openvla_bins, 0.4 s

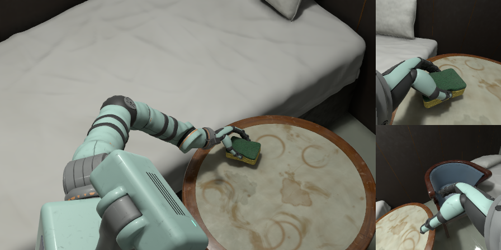R 258 307 1199, 13 -33 94, 99 12 -10, 81, tips 13 -10 103, 18 89 104, 3 90 105. L 168 69 1720, 73 61 31, -38 74 -56, 51, tips 13 -7 105, 18 -70 106, 4 -70 106. Camera 1982, -2 -61 -79

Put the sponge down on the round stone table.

128 128 128 128 128 128 255 128 128 128 128 128 128 128 128 128 128 128 129 128 128 128 113 128 128 128 128 128 128 128 128 128
